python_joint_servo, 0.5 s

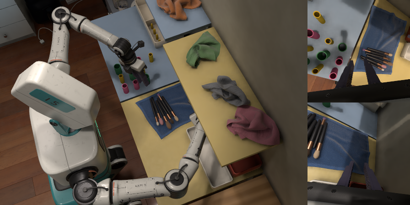R joints 84 17 -97 66 104 -42 -58, 631 44 81, 28 58 -77, 93 4 37, 34. L joints 122 71 -124 126 -86 66 -95, 406 260 126, 19 -19 -96, 51 -82 26, 34. Torso joints 301. Base. Camera 267 -600 1515, 9 46 -88, 93 -35 -9
right.servo_j([1.474, 0.301, -1.696, 1.144, 1.813, -0.733, -1.021])
right.gripper.move(0.034)
left.servo_j([2.134, 1.233, -2.171, 2.199, -1.503, 1.147, -1.661])
left.gripper.move(0.034)
torso.move(0.301)
base.move(0.000, 0.000, 0.000)

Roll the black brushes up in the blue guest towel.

right.servo_j([1.542, 0.457, -1.747, 1.541, 1.807, -0.788, -0.765])
left.servo_j([2.106, 1.146, -2.196, 2.182, -1.436, 1.128, -1.275])
torso.move(0.303)
